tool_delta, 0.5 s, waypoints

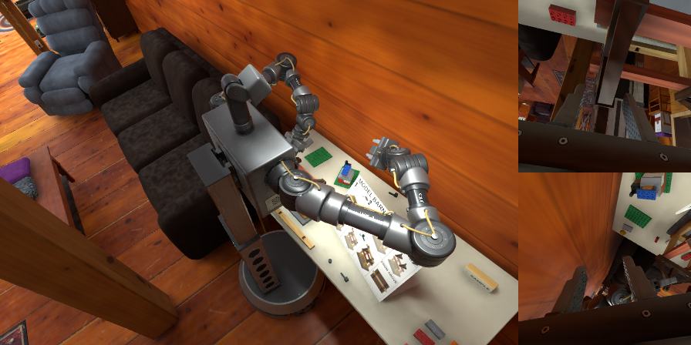R 270 936 800, -15 57 80, -48 67 -57, 49. L -84 1101 943, -55 74 -38, 56 0 -83, 49. Base. Camera 2105, -15 77 62, 98 19 0

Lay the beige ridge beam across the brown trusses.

R500500500 L533464422458508528500
